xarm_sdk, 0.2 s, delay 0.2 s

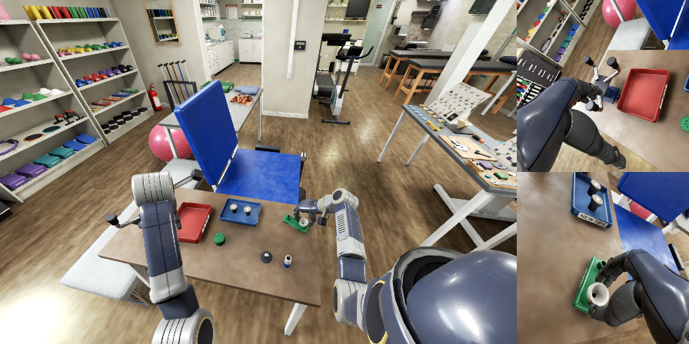R 499 -387 859, 0 0 -100, 86 51 0, 34, tips 15 20 125, 24 69 125, 6 70 126, -10 42 56, -22 42 51. L 548 100 1078, 0 0 -100, -94 -34 0, 96, tips 15 12 123, 21 -106 124, 4 -106 125, -13 -107 122, -28 -104 102. Base. Camera 114 -31 1557, 71 -26 -65, -35 -94 0
right.set_servo_cartesian([498.7, -387.1, 858.9, -179.8, -0.1, 120.6])
right.set_gripper_position(305)
right.move_thumb(14.8, 19.8, 124.7)
right.move_index(23.9, 68.7, 125.4)
right.move_middle(5.9, 69.7, 125.6)
right.move_ring(-10.2, 41.6, 56.1)
right.move_little(-22.1, 41.7, 50.9)
left.set_servo_cartesian([548.3, 100.2, 1078.2, 179.8, 0.2, -70.2])
left.set_gripper_position(850)
left.move_thumb(15.1, 12.0, 123.1)
left.move_index(21.1, -105.7, 124.2)
left.move_middle(4.0, -106.2, 125.3)
left.move_ring(-12.5, -106.9, 121.5)
left.move_little(-28.1, -104.4, 102.2)
base.move(0.0, 0.0, 0.0)

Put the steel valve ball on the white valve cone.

right.set_servo_cartesian([490.8, -364.4, 884.7, -180.1, 0.1, 128.2])
right.set_gripper_position(360)
right.move_thumb(14.8, 19.1, 124.7)
right.move_index(24.0, 73.9, 125.5)
right.move_middle(5.9, 73.7, 125.6)
right.move_ring(-10.2, 39.5, 59.1)
right.move_little(-22.1, 40.7, 51.9)
left.set_servo_cartesian([548.1, 100.3, 1078.3, 179.8, 0.2, -70.2])
